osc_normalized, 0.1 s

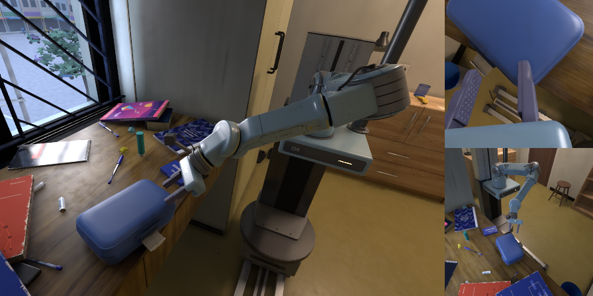R 625 -334 119, 46 -61 -64, -80 -60 1, 45. Base. Camera 1010 -90 527, -81 -24 -54, -35 93 11

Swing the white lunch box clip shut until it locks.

[0.118, 0.088, -0.037, 0.010, 0.007, 0.010, -0.26, 0.000, 0.000, 0.000]
